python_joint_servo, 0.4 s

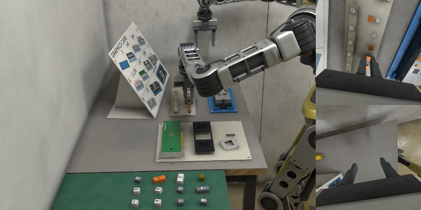R joints 92 32 -96 67 -86 86 -83, 560 -214 121, 0 0 -100, -88 -48 0, 67. L joints 63 40 -74 97 -110 91 -9, 451 177 24, 0 -1 -100, -89 -46 0, 12. Torso joints 436. Base. Camera -186 1391 722, 48 -75 -46, -86 -51 -7
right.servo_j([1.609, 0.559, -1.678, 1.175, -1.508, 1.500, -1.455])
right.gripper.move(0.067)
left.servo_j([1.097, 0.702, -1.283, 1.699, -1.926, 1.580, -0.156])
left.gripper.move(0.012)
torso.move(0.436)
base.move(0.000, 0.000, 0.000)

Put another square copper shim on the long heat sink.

right.servo_j([1.609, 0.560, -1.678, 1.176, -1.508, 1.500, -1.454])
left.servo_j([1.125, 0.704, -1.267, 1.745, -1.899, 1.626, -0.118])
left.gripper.move(0.000)
